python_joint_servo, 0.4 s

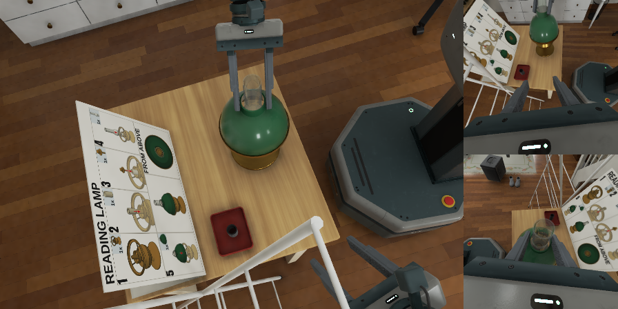R joints 75 22 -49 99 -92 86 -11, 627 35 257, 9 65 -76, 99 -14 0, 56. L joints 59 69 -26 105 -68 93 -31, 544 375 282, 23 -60 -77, -94 -35 0, 65. Torso joints 552. Camera 681 417 923, 1 -38 -93, -98 16 -8
right.servo_j([1.301, 0.382, -0.847, 1.730, -1.608, 1.507, -0.196])
right.gripper.move(0.056)
left.servo_j([1.034, 1.204, -0.455, 1.841, -1.190, 1.627, -0.545])
left.gripper.move(0.065)
torso.move(0.552)

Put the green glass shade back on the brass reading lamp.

right.servo_j([1.300, 0.382, -0.849, 1.727, -1.608, 1.507, -0.199])
right.gripper.move(0.081)
